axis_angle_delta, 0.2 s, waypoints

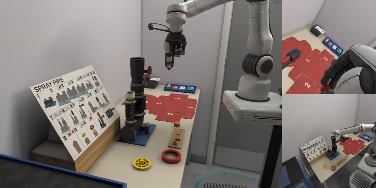R 514 26 362, 1 -8 -100, -5 -100 8, 12, tips 21 50 177, 34 82 178, 9 84 178, -14 61 80, -31 59 72. Base. Camera 526 1194 586, 11 -94 -32, -99 -12 1

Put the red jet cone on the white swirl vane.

position: 7.8 2.2 8.4; rotation: -0.05 -0.07 1.00 6.4; gripper: 0.0; thumb: 0.1 1.2 -0.3; index: -0.1 -0.6 -0.2; middle: 0.0 -0.5 -0.3; ring: -0.1 0.0 0.0; little: 0.1 0.0 0.0
base: 0.0 -0.1 0.0
